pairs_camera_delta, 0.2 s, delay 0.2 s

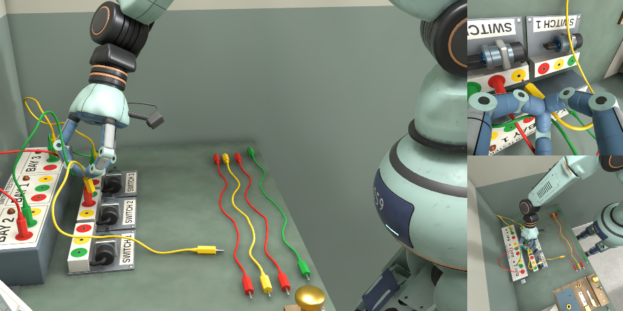R -237 34 839, -19 97 -14, -32 -19 -93, 1, tips 0 -9 130, 8 2 133, -8 2 133. Base. Camera 483, 0 -91 -42

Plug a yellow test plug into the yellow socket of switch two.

position x=+1 y=+19 z=+6 rotation rx=-0.7 ry=-0.1 rz=+0.1 grip=-1 thumb thumb_x=+0 thumb_y=+1 thumb_z=+0 index index_x=-10 index_y=-3 index_z=-6 middle middle_x=+9 middle_y=-2 middle_z=-6 | base forward=+0 left=+0 turn_left=+0.0
